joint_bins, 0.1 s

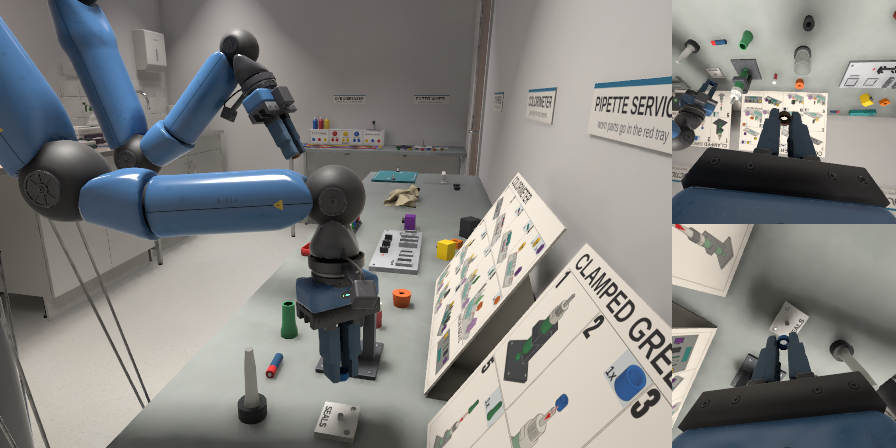R joints 6 22 72 -4 -91 -121, 574 -280 78, 4 -7 -100, -90 -43 0, 16. L joints -11 10 129 11 -108 -14, 510 89 315, 45 -27 -85, 52 86 0, 16. Torso joints 776. Base. Camera 532 -776 414, 7 96 -28, 100 -7 0

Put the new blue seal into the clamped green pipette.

124 130 138 129 116 117 0 128 128 128 128 128 128 0 128 128 128 128
